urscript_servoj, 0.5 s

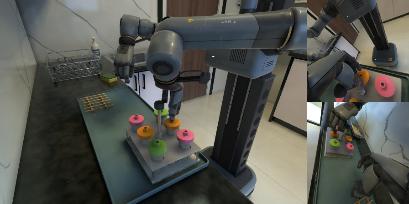R joints 54 72 -44 121 78 -66 17, 561 -149 168, -1 -6 -100, 73 68 -5, 23, tips 17 20 108, 27 76 110, 6 44 75, -13 40 66. L joints 89 56 -80 85 135 -87 -94, 545 118 139, 5 1 -100, 75 66 5, 23, tips 16 -25 124, 25 -65 124, 6 -66 124, -13 -41 60. Torso joints 632. Base. Camera 851 463 428, -49 -73 -48, -82 57 -2
servoj([0.9422, 1.2586, -0.7630, 2.1184, 1.3696, -1.1503, 0.2892]) # right
rq_move(193) # right
set_thumb([0.017, 0.020, 0.108]) # right
set_index([0.027, 0.076, 0.110]) # right
set_middle([0.006, 0.044, 0.075]) # right
set_ring([-0.013, 0.040, 0.066]) # right
servoj([1.5619, 0.9729, -1.3969, 1.4880, 2.3545, -1.5208, -1.6346]) # left
rq_move(193) # left
set_thumb([0.016, -0.025, 0.124]) # left
set_index([0.025, -0.065, 0.124]) # left
set_middle([0.006, -0.066, 0.124]) # left
set_ring([-0.013, -0.041, 0.060]) # left
set_torso([0.632])
set_base([0.000, 0.000, 0.0000])

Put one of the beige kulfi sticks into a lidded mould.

servoj([1.0029, 1.1617, -0.8382, 1.8026, 1.4874, -1.1446, -0.1045]) # right
rq_move(238) # right
set_thumb([0.017, 0.029, 0.108]) # right
set_index([0.026, 0.063, 0.109]) # right
servoj([1.6309, 1.2707, -1.4178, 1.6604, 2.4233, -1.3260, -1.2522]) # left
rq_move(173) # left
set_thumb([0.016, -0.023, 0.124]) # left
set_index([0.025, -0.070, 0.124]) # left
set_middle([0.006, -0.070, 0.124]) # left
set_ring([-0.013, -0.040, 0.066]) # left
set_torso([0.628])
set_base([0.000, 0.000, 0.0003])
